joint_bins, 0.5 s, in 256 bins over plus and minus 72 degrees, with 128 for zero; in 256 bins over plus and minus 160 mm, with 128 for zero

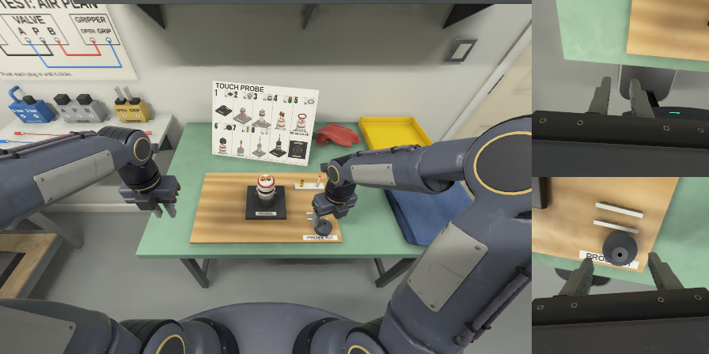R joints -16 25 -11 115 -22 45 4, 403 -190 79, 0 0 -100, 31 -95 0, 73. L joints -3 3 0 113 -22 66 12, 357 258 191, -1 0 -100, 1 -100 0, 25. Torso joints 522. Base. Head 0 49. Camera 50 0 683, 66 0 -76, 0 -100 0

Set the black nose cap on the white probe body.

130 134 127 130 127 120 129 169 128 128 128 128 128 128 128 58 128 128 128 128 128 128
